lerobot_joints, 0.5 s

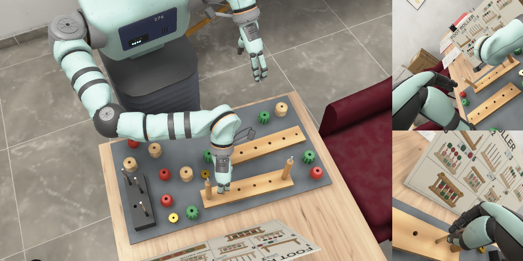R joints 96 21 -68 69 85 -119 136, 639 -2 87, 0 0 -100, 85 -53 0, 0, tips 13 34 104, 18 47 105, 3 45 105. L joints 113 77 -56 127 127 -117 115, 455 165 316, 0 0 -100, -100 0 0, 81, tips 13 10 103, 18 -89 104, 3 -90 105. Torso joints 153. Camera 990 -202 1077, -47 18 -86, 43 90 -5
{"right_j1.pos": 95.9, "right_j2.pos": 20.8, "right_j3.pos": -67.9, "right_j4.pos": 68.8, "right_j5.pos": 84.5, "right_j6.pos": -118.7, "right_j7.pos": 135.8, "right_grip.pos": 0, "right_thumb_x.pos": 12.6, "right_thumb_y.pos": 34.5, "right_thumb_z.pos": 104.3, "right_index_x.pos": 18.3, "right_index_y.pos": 47.0, "right_index_z.pos": 105.2, "right_middle_x.pos": 3.2, "right_middle_y.pos": 45.1, "right_middle_z.pos": 105.4, "left_j1.pos": 113.2, "left_j2.pos": 77.4, "left_j3.pos": -56.2, "left_j4.pos": 126.8, "left_j5.pos": 127.3, "left_j6.pos": -116.9, "left_j7.pos": 115.1, "left_grip.pos": 100, "left_thumb_x.pos": 12.7, "left_thumb_y.pos": 10.3, "left_thumb_z.pos": 103.3, "left_index_x.pos": 17.8, "left_index_y.pos": -89.0, "left_index_z.pos": 104.3, "left_middle_x.pos": 3.4, "left_middle_y.pos": -89.5, "left_middle_z.pos": 105.2, "t1.pos": 153.1}

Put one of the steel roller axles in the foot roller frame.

{"right_j1.pos": 95.4, "right_j2.pos": 20.3, "right_j3.pos": -68.2, "right_j4.pos": 68.1, "right_j5.pos": 83.5, "right_j6.pos": -117.7, "right_j7.pos": 135.4, "right_grip.pos": 0, "right_thumb_x.pos": 13.5, "right_thumb_y.pos": 38.7, "right_thumb_z.pos": 103.2, "right_index_x.pos": 17.9, "right_index_y.pos": 44.6, "right_index_z.pos": 104.3, "right_middle_x.pos": 3.4, "right_middle_y.pos": 43.7, "right_middle_z.pos": 104.8, "left_j1.pos": 113.2, "left_j2.pos": 77.4, "left_j3.pos": -56.2, "left_j4.pos": 126.8, "left_j5.pos": 127.3, "left_j6.pos": -116.9, "left_j7.pos": 115.1, "left_grip.pos": 100, "left_thumb_x.pos": 12.7, "left_thumb_y.pos": 10.3, "left_thumb_z.pos": 103.3, "left_index_x.pos": 17.8, "left_index_y.pos": -89.0, "left_index_z.pos": 104.3, "left_middle_x.pos": 3.4, "left_middle_y.pos": -89.5, "left_middle_z.pos": 105.2, "t1.pos": 153.2}
